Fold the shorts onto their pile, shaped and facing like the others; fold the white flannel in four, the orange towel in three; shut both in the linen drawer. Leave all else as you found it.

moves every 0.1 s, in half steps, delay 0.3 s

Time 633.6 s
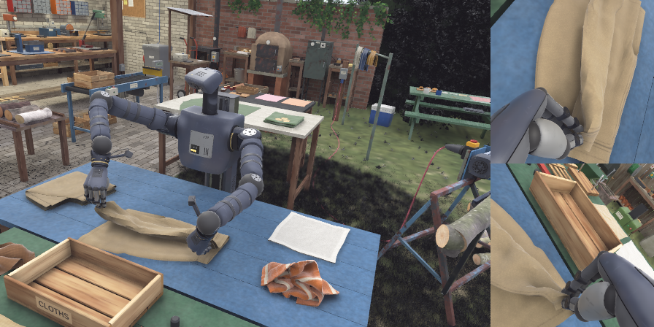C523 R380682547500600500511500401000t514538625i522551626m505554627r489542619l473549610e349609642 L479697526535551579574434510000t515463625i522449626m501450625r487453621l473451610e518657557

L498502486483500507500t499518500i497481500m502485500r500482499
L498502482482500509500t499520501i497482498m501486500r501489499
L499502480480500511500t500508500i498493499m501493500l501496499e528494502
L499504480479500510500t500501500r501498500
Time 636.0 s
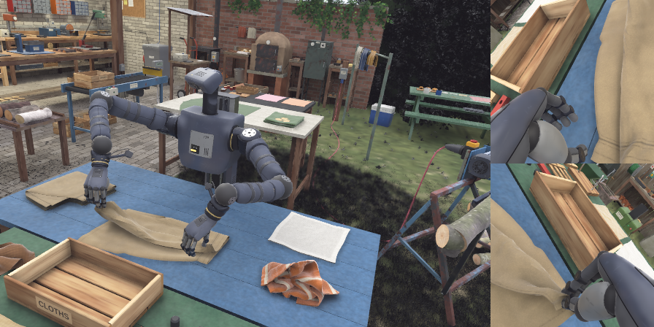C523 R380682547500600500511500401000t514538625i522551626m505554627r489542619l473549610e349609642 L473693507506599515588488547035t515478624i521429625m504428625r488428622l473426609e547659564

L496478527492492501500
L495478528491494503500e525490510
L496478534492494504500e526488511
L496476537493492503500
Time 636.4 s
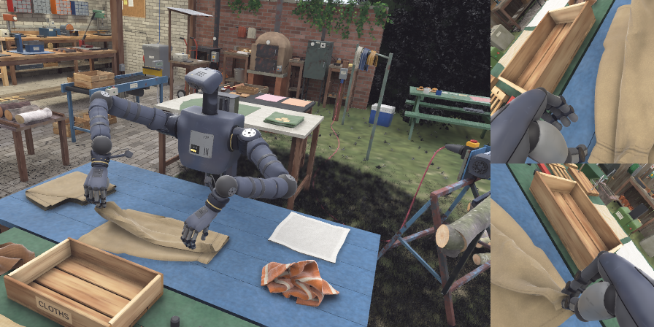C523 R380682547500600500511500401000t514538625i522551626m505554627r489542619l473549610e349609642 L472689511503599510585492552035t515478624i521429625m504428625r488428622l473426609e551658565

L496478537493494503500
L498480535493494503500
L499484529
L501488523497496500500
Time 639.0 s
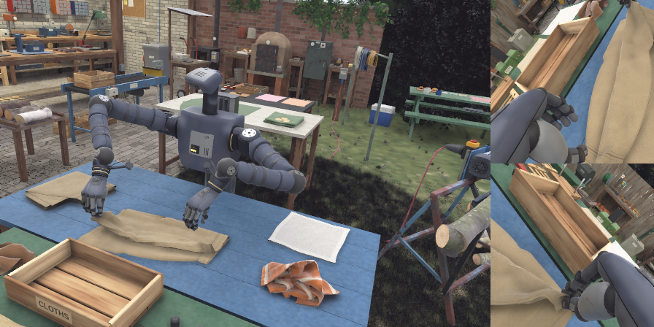C523 R378690542500599483501483401000t514538625i522551626m505554627r489542619l473549610e348613641 L471680524500600500580500560035t515478624i521429625m504428625r488428622l473426609e560655570

R498504499496502499500e501500498
Re501500498
R500500500
hold
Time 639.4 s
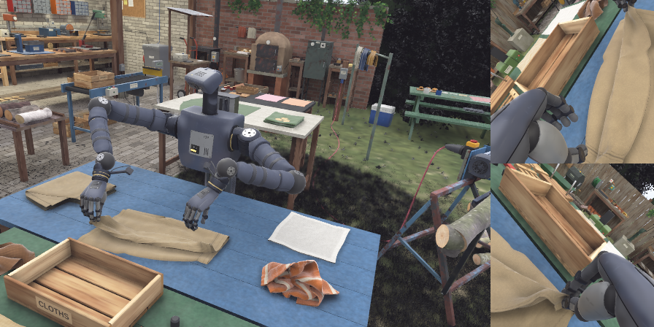C523 R377693540499597477498477403000t514538625i522551626m505554627r489542619l473549610e348615640 L471680524500600501580500560035t515478624i521429625m504428625r488428622l473426609e560655570

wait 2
Rt506542477i497477488m500485492r500502501l499501500
Rt503522490i499492496m499497496r499513503l499505500
Rt501495499i500512500m498513500r498523503l498519501
Rt500483500i499520500m498516498r499525502l500521500
Rt501480500i499521499m499517498r500516500l500516500
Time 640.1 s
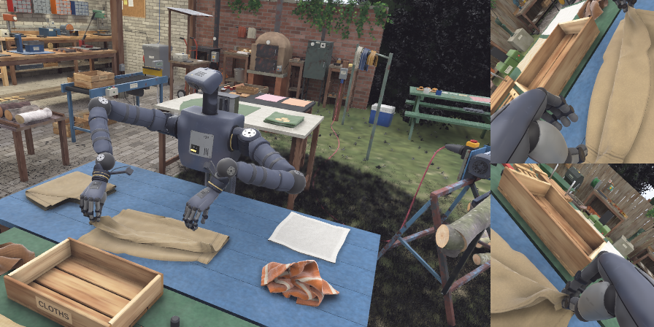C523 R377693540499597476497476403000t514538625i522551626m506554628r489542619l473550610e348615640 L471680524500600500580500560035t515478624i521429625m504428625r488428622l473426609e560655570

Rm500509498r501510500l501507499
Rt500495500i500505500m500503500l501505499
Ri500499500r500503500
hold
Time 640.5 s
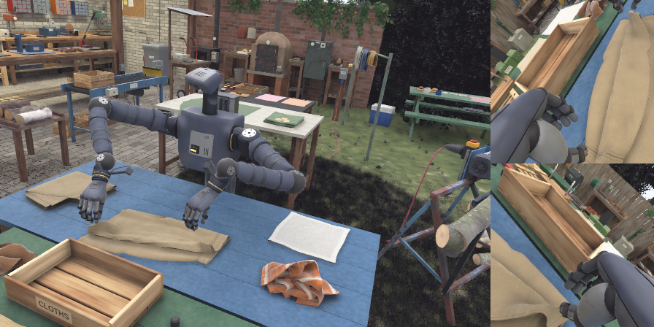C523 R377693540499597476497476403027t515526625i521568626m504569626r487567622l472570610e348615640 L470680524500600500580500560035t515478624i521429625m504428625r488428622l473426609e560655570

Rt500501500
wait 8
R500484500
R498464503
R495448507e506462516
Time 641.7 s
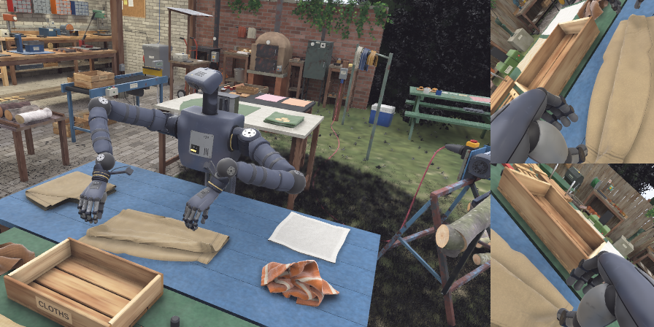C523 R377693540499597476497476403035t515521625i521572625m504572626r488572621l473574609e348615640 L471680524500600500580500560035t515478624i521429625m504428625r488428622l473426609e560655570

R492440511503500500500e507456522
R489436519506498499500e507452529
R491436528507496500500e498462538
R491438540509496501500e491470548
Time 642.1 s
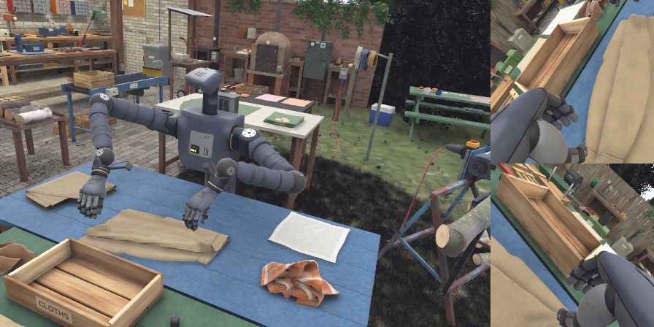C523 R376688540499597476497476403035t515521625i521572625m504572626r488572621l473574609e349610642 L470680524500600501580500560035t515478624i521429625m504428625r488428622l473426609e560655570

R491438552510498500500e488474555
R491442565510498500500
R493448573510496500500
R493458576510496500500
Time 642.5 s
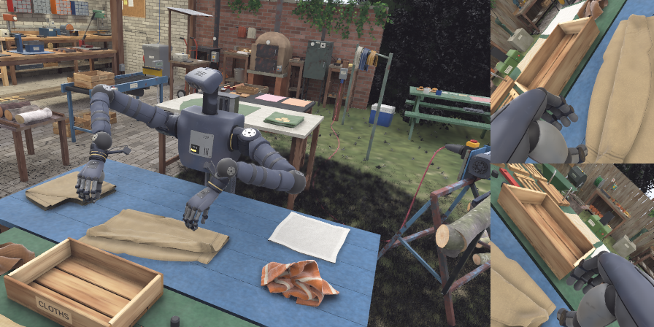C523 R374673546500598481499481402035t515521625i521572625m504572626r488572621l473574609e348602650 L471680524500600501580500560035t515478624i521429625m504428625r488428622l473426609e560655570

R495466574510498500500
R497476564507498500500
R497484549504498501500
R498494528
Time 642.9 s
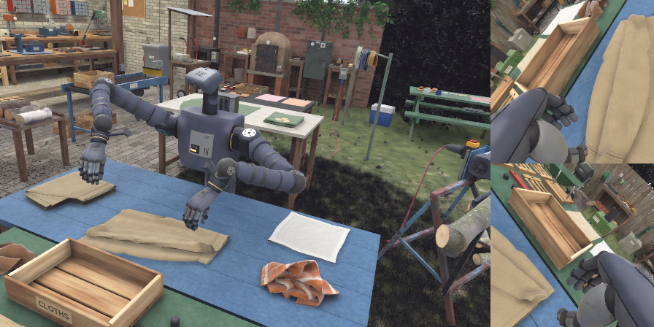C523 R372662561500599487501487401035t515521625i521572625m504572626r488572621l473574609e345598665 L471680524500600501580500560035t515478624i521429625m504428625r488428622l473426609e560655570

hold
R500502500503500500500
hold
hold
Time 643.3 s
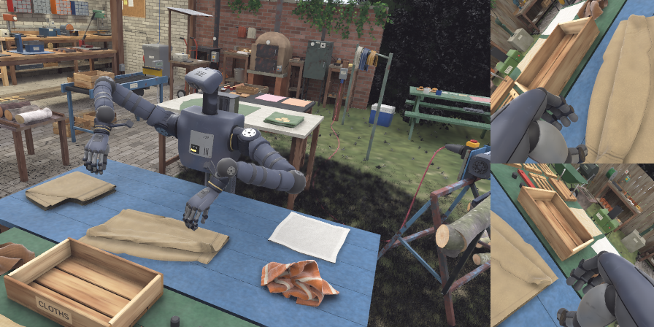C523 R372658572500600491503491400035t515521625i521572625m504572626r488572621l473574609e343599675 L470680524500600500580500560035t515478624i521429625m504428625r488428622l473426609e560655570

hold
R497498500
R491496503499500502500
R483492507498502503500
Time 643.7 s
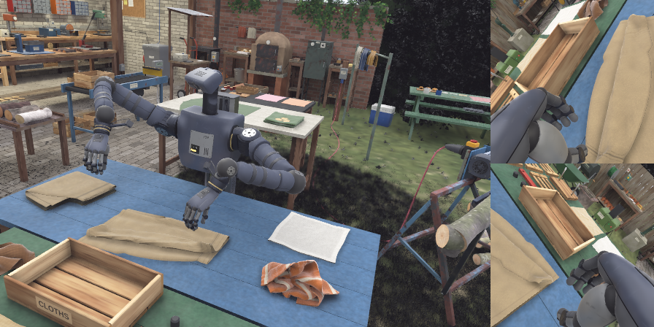C523 R372658572500600492503492400035t515521625i521572625m504572626r488572621l473574609e343599675 L471680524500600500580500560035t515478624i521429625m504428625r488428622l473426609e560655570

R473490515495502504500
R463486518494502505500e498500535
R455482522493504507500e499500540
R450480526492504509500e498504548
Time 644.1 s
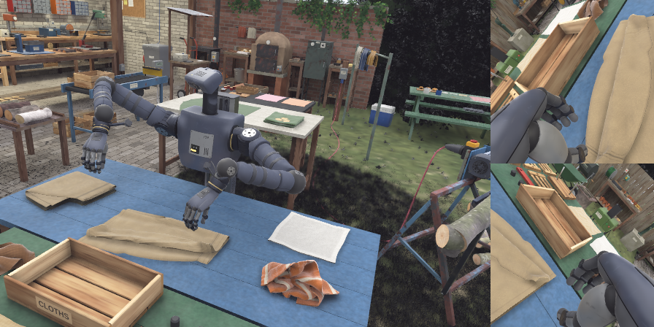C523 R370657573499600491502491400035t515521625i521572625m504572626r488572621l473574609e342599677 L471680524500600501580500560035t515478624i521429625m504428625r488428622l473426609e560655570

R447480531492504509500e498510552
R444480534492504509500e497514557
R444482539490504508500e495520560
R446486543490502508500e495528563
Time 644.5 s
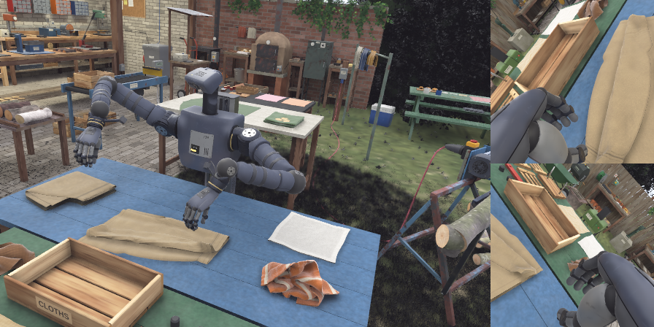C523 R359653578493599485500485401035t515521625i521572625m504572626r488572621l473574609e341600686 L471680524500600501580500560035t515478624i521429625m504428625r488428622l473426609e560655570

R449490542488502506500e495536563
R455494540488500506500e495546560
R463498535488498506500e494552554
R470504533487498505500e494562547
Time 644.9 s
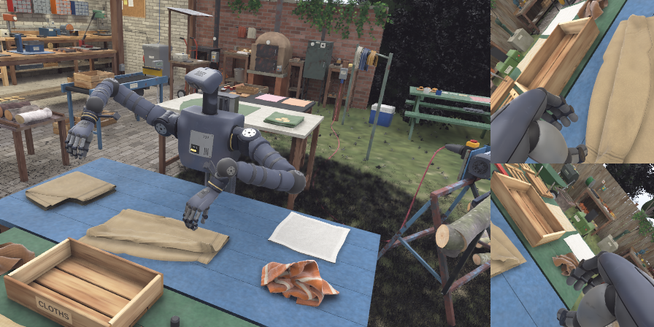C523 R347650587487597477499477403035t515521625i521572625m504572626r488572621l473574609e340605699 L470680524500600501580500559035t515478624i521429625m504428625r488428622l473426609e560655570

R477510526486496502500e494566540
R485518519490496498500e492572529
R489526512493498493500e490580515
R493538503496502488500e486594500
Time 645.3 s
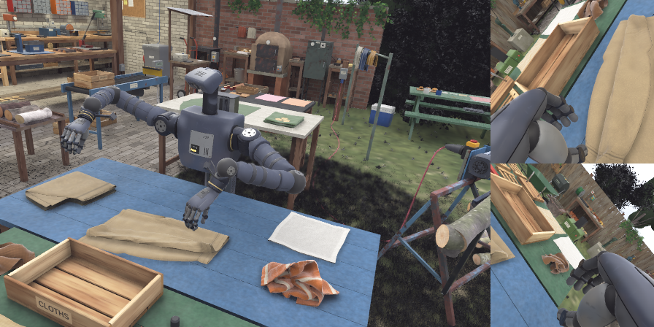C523 R339650594484593467501467406035t515521625i521572625m504572626r488572621l473574609e339617711 L470680524500600501580500560035t515478624i521429625m504428625r488428622l473426609e560655570

R500548493501504481500e487596481
R510558482508506474500e485592465
R521564473515508469500e488592448
R536560462519506469500e489586424
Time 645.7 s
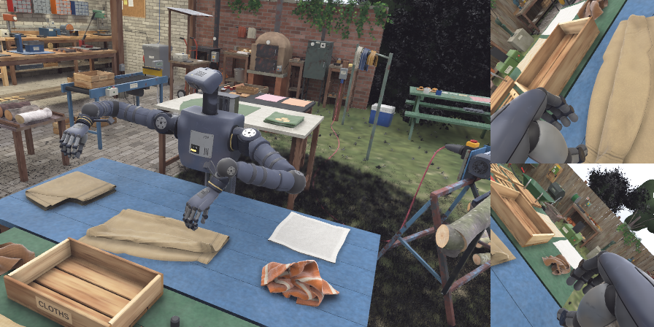C523 R337656595491592462499462408035t515521625i521572625m504572626r488572621l473574609e337635714 L470680524500600500580500560035t515478624i521429625m504428625r488428622l473426609e560655570

R549560454524504473500e492574409
R563550449526502477500e495556402
R571538447527500482500e501542393
R575526448527498489500e505528391
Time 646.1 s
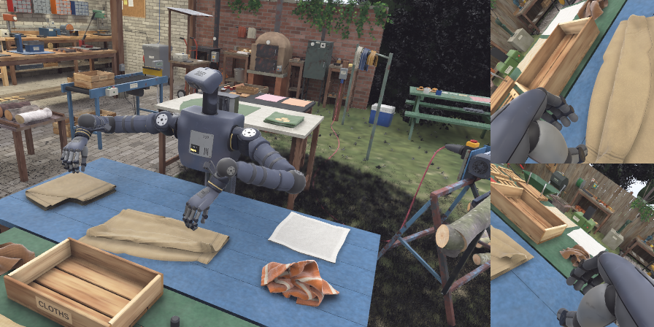C523 R342668590508595471489472405035t515521625i521572625m504572626r488572621l473574609e334654703 L470680524500600500580500560035t515478624i521429625m504428625r488428622l473426609e560655570

R576516450525496496500e509514392
R574506457524496500500e512500399
R571498461523496506500e516492404
R564494467520498509500e518482410
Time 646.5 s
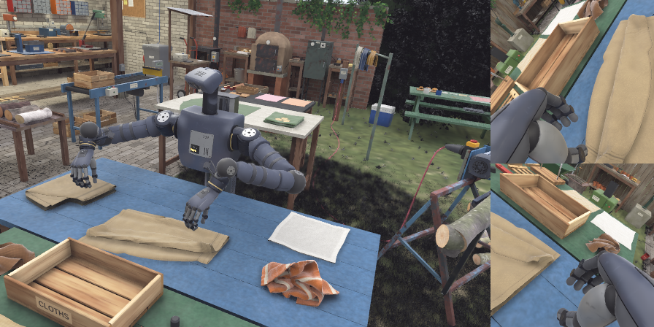C523 R360678578522597493487496401035t515521625i521572625m504572626r488572621l473574609e334664680 L470680524500600500580500560035t515478624i521429625m504428625r488428622l473426609e560655570

R558490472518500513500e520476419
R551488479514500515500e520472429
R543488484512500514500e520476440
R534488487511500512500e517474451
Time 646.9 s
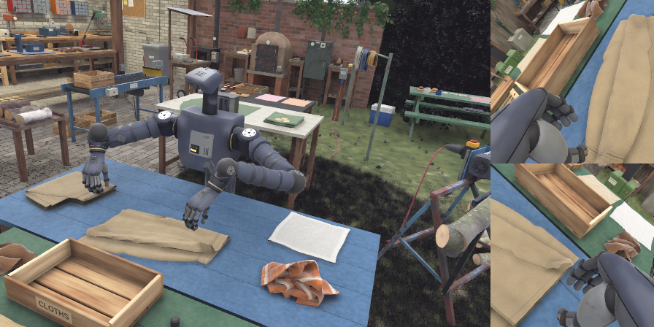C523 R374677571517598510488512401035t515521625i521572625m504572626r488572621l473574609e338662659 L471680524500600500580500560035t515478624i521429625m504428625r488428622l473426609e560655570

R526488491506500512500
R519490494505500511500
R513492495503500507500
R507496497
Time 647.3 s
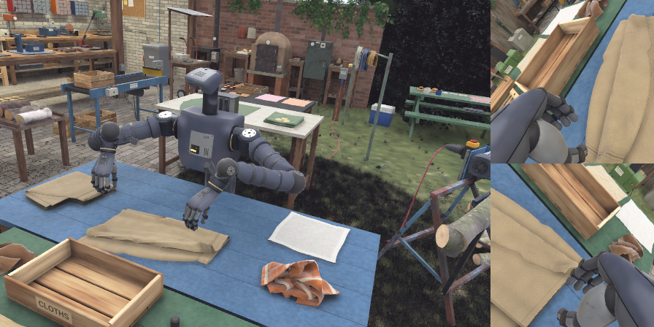C523 R382675568508598518487519403035t515521625i521572625m504572626r488572621l473575609e342657645 L471680524500600500580500560035t515478624i521429625m504428625r488428622l473426609e560656570

hold
hold
R506504495 L494504513501496498500
R515510489 L488508524502490497500
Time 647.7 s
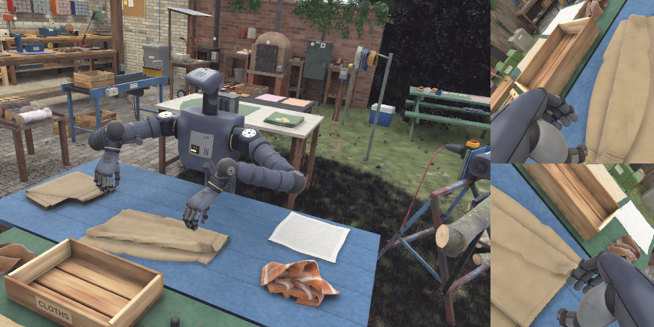C523 R385673567503598520486521403035t515521625i521572625m504572626r488572621l473575609e344654641 L471680524500600500580500560035t515478624i521429625m504428625r488428622l473426609e560656570

R520516482 L483514535505484496500
R523520477 L481516541506478495500
R526528477 L481522545507476493500
R529534476 L478524546507474493500
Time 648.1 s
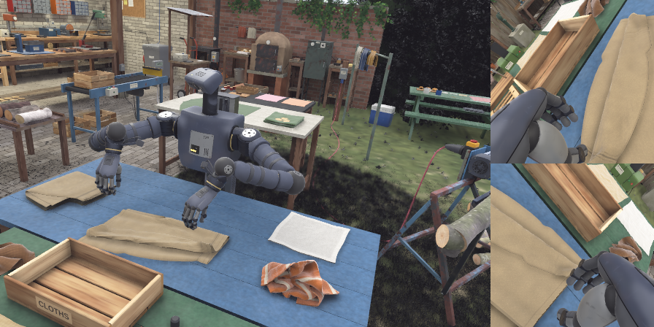C523 R387675565503598520486521403035t515521625i521572625m504572626r488572621l473575609e345655640 L469682527501600502577498564035t515478624i521429625m504428625r488428622l473426609e559656569

R528536478 L479528541510472492500
R525538478500502500500 L483530535510472492500
R523542482 L488532528507472493500
R522544486500500500500 L490532522507472493500e472510491
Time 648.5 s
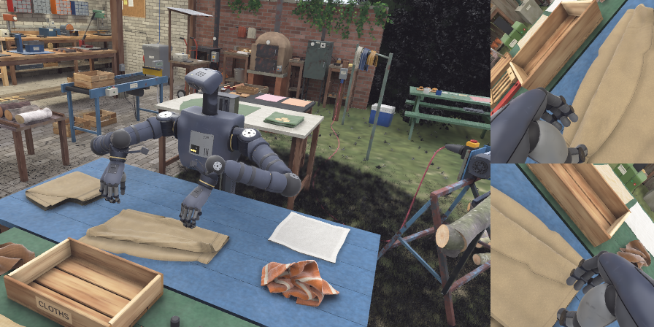C523 R392681560503598520486521403035t515521625i521572625m504572626r488572621l473575609e349658635 L464686537505600508564491576035t515478624i521429625m504428625r488428622l473426609e555658567

R521544488 L494534513507476493500e476508493
R518546491 L497536505506480495500e483510496
R515546493 L498536503505488496500
R513546495 L500532500
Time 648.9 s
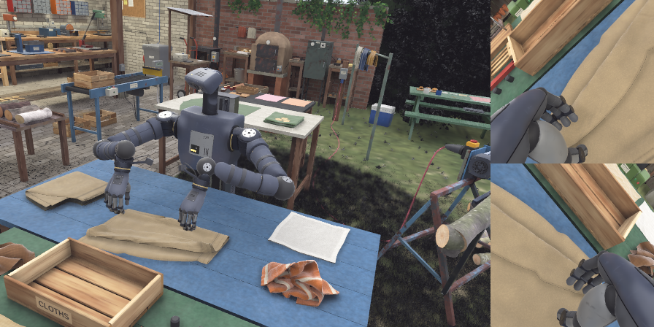C523 R397690557503598521485521403035t515521625i521572625m504572626r488572621l473575609e352662632 L462693543508598516546483587035t515478624i521429625m504428625r488428622l473426609e549660565

R509536497 L500528500
R506530499 L502522501
R503516500 L500512500
hold
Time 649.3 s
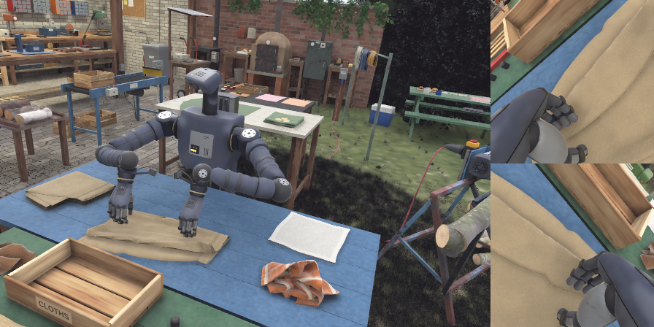C523 R400699555503598521485521403035t515521625i521572625m504572626r488572621l473575609e355666632 L462700543508598519539479590035t515478624i521429625m504428625r488428622l473426609e547663565

hold
hold
R500504500 L500502503
R500510500 L500508503
R499512502 L503512502
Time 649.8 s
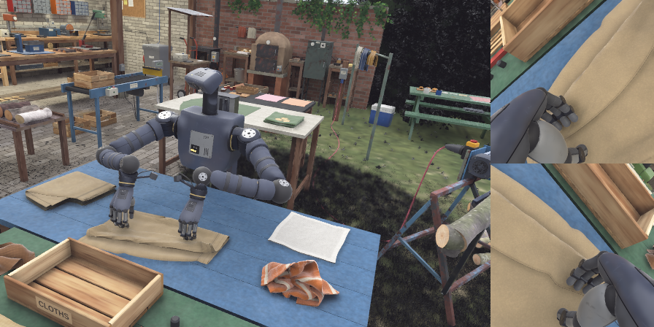C523 R401703555503598521485521403035t515521625i521572625m504572626r488572621l473575609e355669632 L462703543509598519539479590035t515478624i521429625m504428625r488428622l473426609e547664565

R499510502 L503510502
hold
L500502500
hold
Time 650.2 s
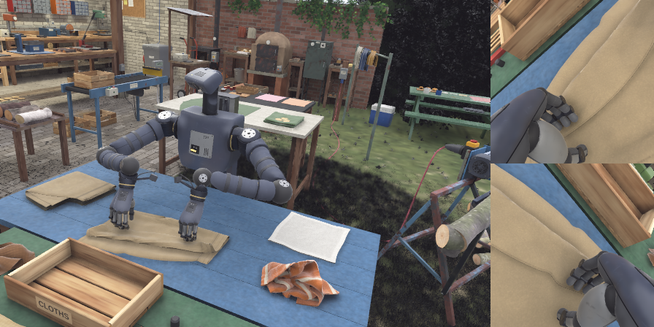C523 R401705555503598521485521403035t515521625i521572625m504572626r488572621l473575609e356669632 L462705544508598519539479590035t515478624i521429625m504428625r488428622l473426609e547665565

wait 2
R500500500
R500502500 L499502502
hold
R500502500 L500502500
R500502500 L500502500
R500502500
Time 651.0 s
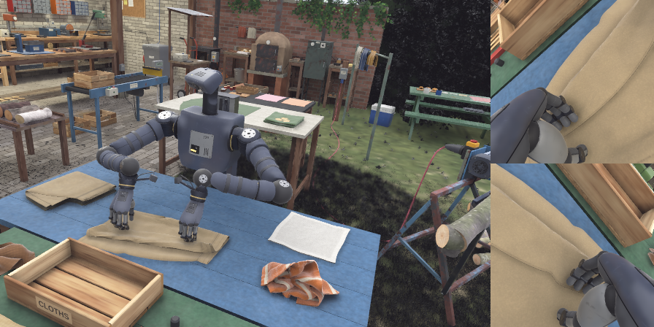C523 R401706555503598521485521403035t515521625i521572625m504572626r488572621l473575609e356670632 L462705544508598519539479590035t515478624i521429625m504428625r488428622l473426609e548665566

R500502500 L500502500
R500502500 L500504500
R500504500
L502502501
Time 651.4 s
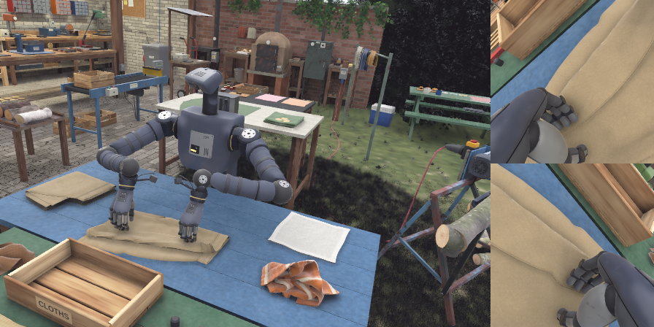C523 R401706555503598521485521403035t515521625i521572625m504572626r488572621l473575609e356670633 L462706544509598519539479590035t515478624i521429625m504428625r488428622l473426609e548665566

R500502500 L500502500
L500502500
hold
hold
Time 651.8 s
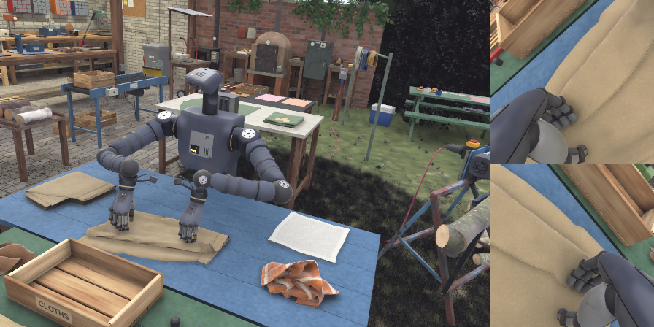C523 R401707555503598521485521403035t515521625i521572625m504572626r488572621l473575609e356670633 L462707544509598519539479590035t515478624i521429625m504428625r488428622l473426609e548666566

R500502500
R500502493 L500502493
R499502484 L499504484
R497502481 L497504481i501499501
R497502481 L497502481
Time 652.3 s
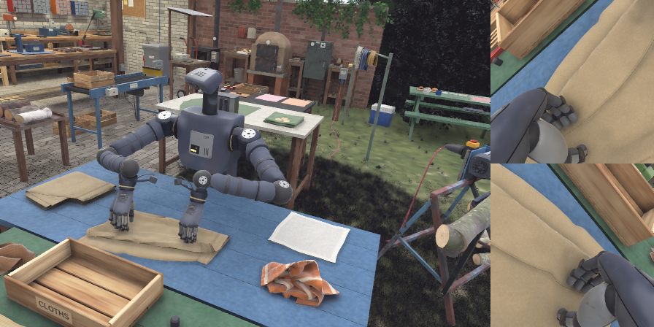C523 R401707555503598521485521403035t515521625i521571625m504572626r488572621l473575609e356670633 L462707544508598519539479590035t515478624i521429625m504428625r488428622l473426609e548666566

R497502481i500501501 L497502481m500500501
R497502481i500502501 L497502481i500497501
R497502481 L497502481
R498502479m499501500 L498504479i500496500
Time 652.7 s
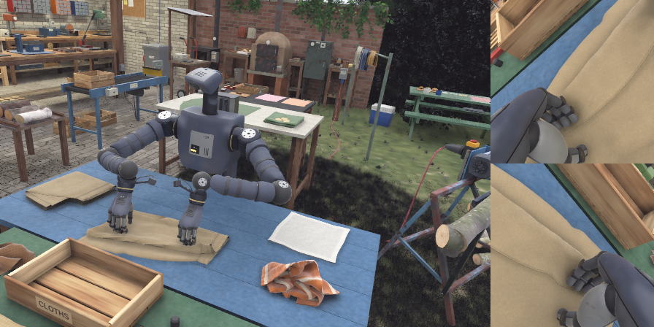C523 R401707552503598521486521403034t515521625i521571625m504571625r488572621l473575609e357670631 L462707541508598519539479590034t515478624i521430625m504428625r488428622l473426609e547666566

R497502481i500503500 L498504479m500499500
R497502481m499502500 L498502479i500495500
R497502481 L498502479i499495501m500498501
R497502481m500502500 L497504481
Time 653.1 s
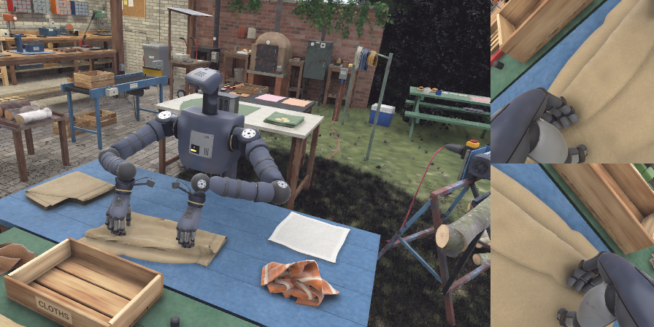C523 R400707548503598521485521403034t515521625i521571626m504571625r488572621l473575609e359669628 L461707537508598519539479590034t515478624i521430626m504429625r488428622l473426609e546666565

R496502488i501503500 Lm499498501
R499502494m501501500 L499504494
hold
Li500495500m500498500
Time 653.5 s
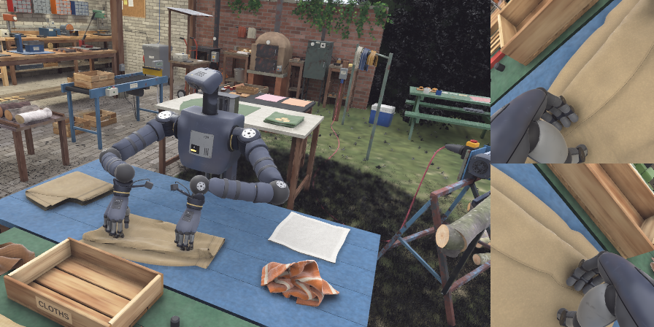C523 R399707544503598521485521403035t515521625i521571625m503572625r488572621l473575609e361669626 L460707533508598519539479590035t515478624i521429625m504429625r488428622l473426609e544666564

Ri500503501 L501502498
R500494500 L501496498
R500484500 L502486501m500498500
R500476503m500500501 L502478504i501497501
R504474508i499499500 L504472508i501500500m501500500
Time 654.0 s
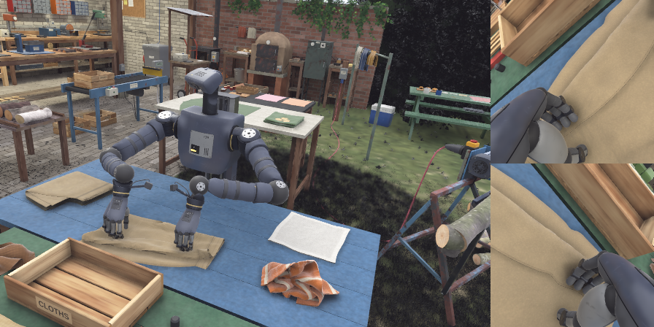C523 R399707543503598520485521403036t515521625i522572625m504572625r488572621l473574609e362669626 L460707532508598519539480590035t515478624i521428625m504428625r488428622l473426609e544666564

R506480516m500499500 L506480512i500503500m500501500
R507490522i500498500 L510490517i500504500
R510498531 L517498521m500501500
R513500538 L522498525
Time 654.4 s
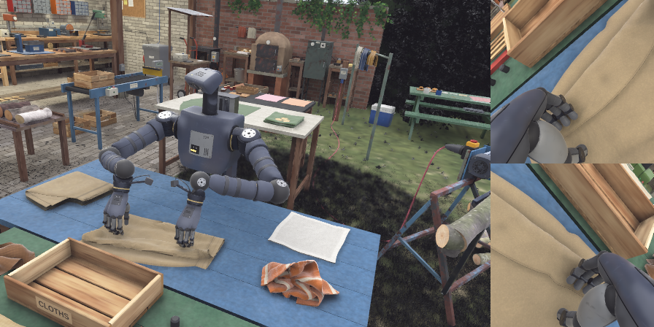C523 R400703544503598520485521403037t515521625i521574626m504573626r488572621l473575609e361667626 L461703533508598519539479590038t515478624i521425626m504427625r488428622l473426609e544664564

R514498546 L524498529
R515498552 L527498531
R517498553 L527500531
R515500552e482502522 L527500531
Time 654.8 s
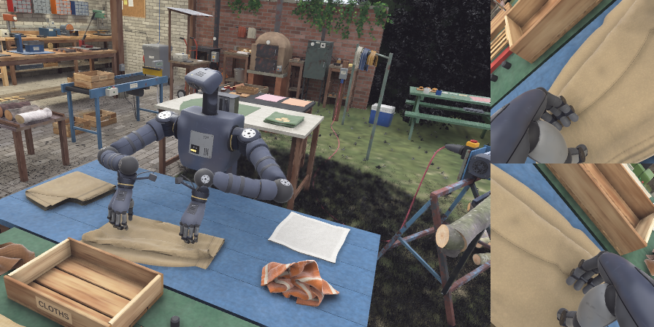C523 R402702550503598520485521403036t515521625i521572626m504572625r488572621l473574609e358668628 L464702537508598519539479590036t515478624i521428626m504428625r488428622l473426609e548664565

R514500546 L525500530502500501500
R512500542 L522498528
R510500534 L517500521
R509502526 L513502516
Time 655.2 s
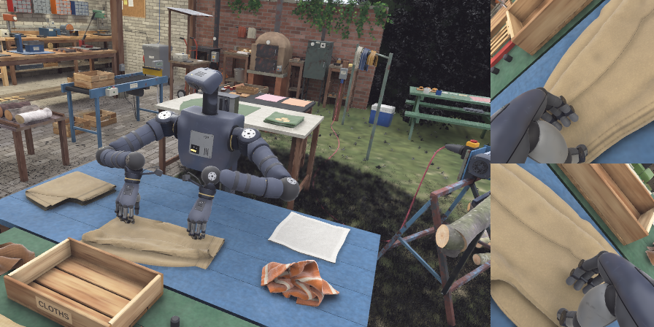C523 R405702562503598520485520403036t515521625i521572626m504572625r488572621l473574609e355670634 L470702544508598519539480590036t515478624i521428626m504428625r488428622l473426609e555663568

R506512516 L508512513
R503524509 L504524508
R502528504 L502528504
R502526504 L502526504
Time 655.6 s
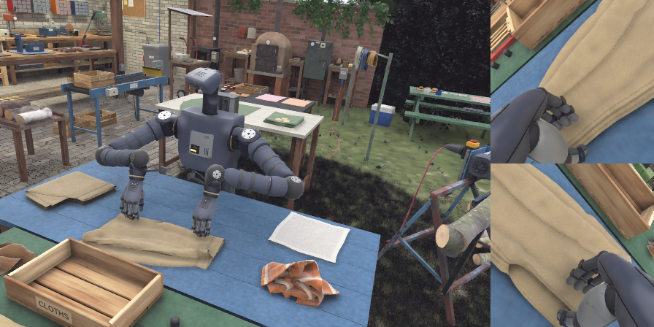C523 R407702569503598520485521403036t515521625i521572626m504572625r488572621l473574609e353671637 L474702549508598519539479590036t515478624i521428626m504428625r488428622l473426609e559662571

R502516501 L500516503
R500506500
Ri500499499
L500504500
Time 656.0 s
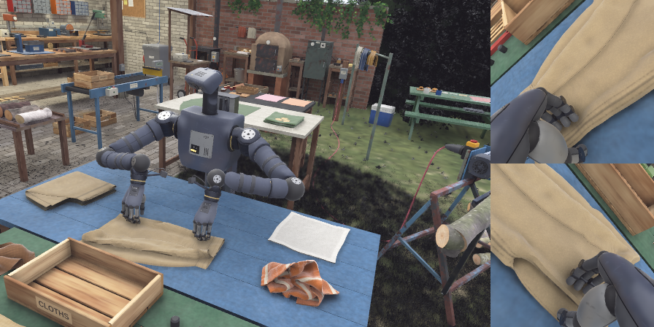C523 R408707570503598521485521403036t515521625i521572626m504572625r488572621l473575609e353673638 L474708550508598519539479590036t515478624i521428626m504428625r488428622l473426609e561664572

Li500500499
hold
R500502500i499500500
R500504500
hold
L502504501
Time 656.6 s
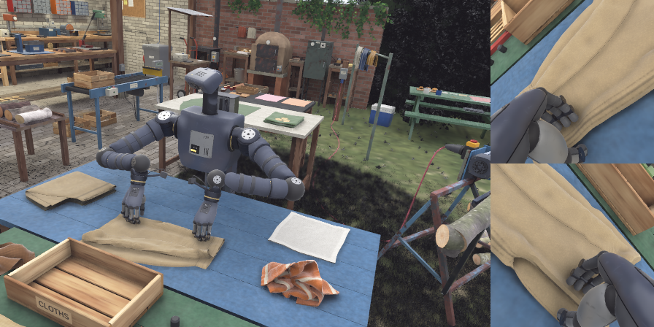C523 R408708570503598521485521403035t515521625i521571625m504572625r488572621l473575609e353674639 L474708550508598519539480590035t515478624i521428625m504428625r488428622l473426609e561664573

Ri500501501m499501501 Li499500501
R500504500
hold
L500504500
Ri501501500m500501500
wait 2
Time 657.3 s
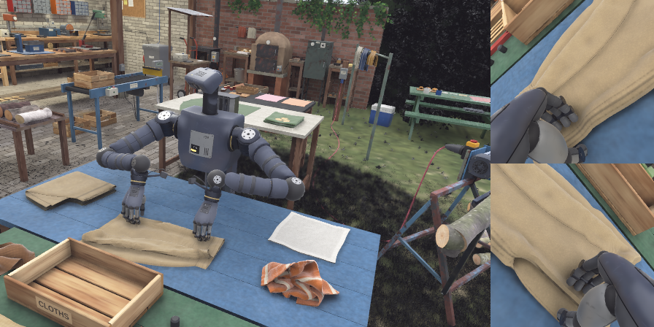C523 R408708570503598520485520403035t515521625i520571626m503571625r488572621l473575609e353674639 L474708550507598519539480590035t515478624i520429625m504428625r488428622l473426609e561664573

Ri500502500 Li501499500m499499501 B497500500
B486500500
B471500500
B460500500
Rm501500501 B458500500
B467500500
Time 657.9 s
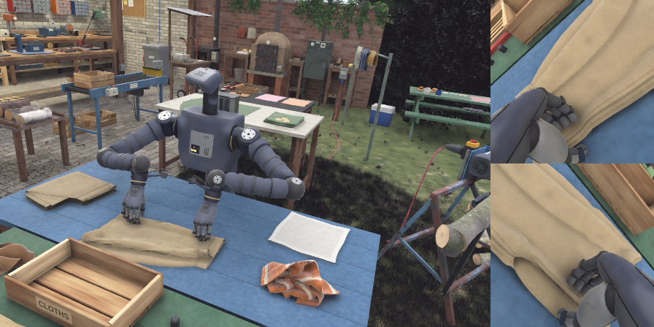C523 R408708570503598520485520403035t515521625i521572625m504572625r488572621l473575609e354674641 L474708550507598519539480590035t515478624i521428625m504428625r488428622l473426609e562664575

Ri501499500m501500500 Lm501500500 B483500500
hold
Lm501501499
Ri500500501
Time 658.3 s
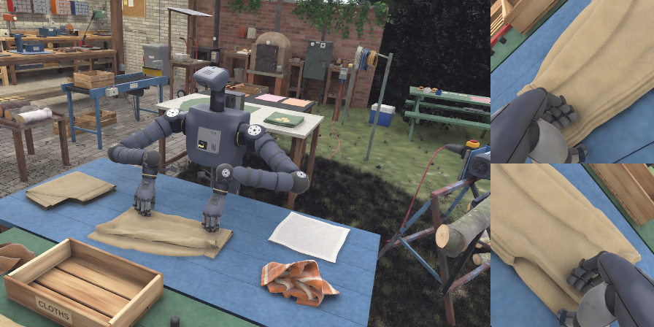C523 R416708588503598520485520403037t515521625i521573625m504573626r488572621l473574609e360674656 L482708567507598518539480590036t515478624i521428625m503427626r488428622l473426609e568665590

hold
Rm499502501 Li499497501m500498501
Ri500502500
hold
